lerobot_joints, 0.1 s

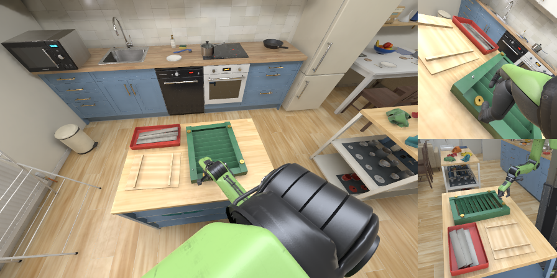R joints -16 10 114 -62 15, 399 -215 98, 0 0 -100, 99 -17 0, 23, tips 17 20 106, 17 73 108, 7 44 74, -10 40 66. Torso joints 920. Base. Head -35 52. Camera 112 -43 818, 51 -35 -79, -57 -82 0
{"j1.pos": -15.5, "j2.pos": 9.7, "j3.pos": 113.8, "j4.pos": -62.1, "j5.pos": 15.5, "grip.pos": 24, "thumb_x.pos": 16.5, "thumb_y.pos": 20.1, "thumb_z.pos": 106.4, "index_x.pos": 16.8, "index_y.pos": 73.0, "index_z.pos": 108.0, "middle_x.pos": 6.5, "middle_y.pos": 43.8, "middle_z.pos": 74.2, "ring_x.pos": -9.9, "ring_y.pos": 40.2, "ring_z.pos": 66.1, "t1.pos": 920.1, "forward.pos": 0.0, "left.pos": 0.0, "turn_left.pos": 0.0, "pan.pos": -34.9, "tilt.pos": 51.9}

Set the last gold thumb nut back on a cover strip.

{"j1.pos": -15.5, "j2.pos": 9.6, "j3.pos": 113.8, "j4.pos": -62.2, "j5.pos": 15.2, "grip.pos": 24, "thumb_x.pos": 16.6, "thumb_y.pos": 20.7, "thumb_z.pos": 106.9, "index_x.pos": 16.8, "index_y.pos": 73.0, "index_z.pos": 107.9, "middle_x.pos": 6.5, "middle_y.pos": 43.2, "middle_z.pos": 73.8, "ring_x.pos": -10.0, "ring_y.pos": 40.5, "ring_z.pos": 65.8, "t1.pos": 920.1, "forward.pos": 0.1, "left.pos": 0.0, "turn_left.pos": 0.0, "pan.pos": -34.8, "tilt.pos": 51.9}
